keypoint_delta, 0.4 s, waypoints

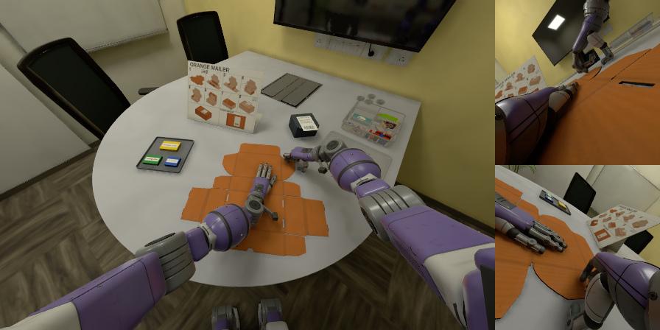R 212 612 472, -9 99 9, -77 -13 62, 27, tips 16 18 106, 16 76 108, 6 43 74, -10 40 66. L 76 669 387, 12 90 42, -22 43 -87, 31, tips 54 -105 73, 27 -146 94, 5 -156 98, -18 -147 94. Base. Head -6 52. Camera 1362, 0 79 62, 100 0 0

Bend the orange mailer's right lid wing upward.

R485496505501500497494499503t500500500i500500500m500500500r500500499 L500509501495501499494507492t503502503i501507506m501508509r501506507 B500500500 E500500
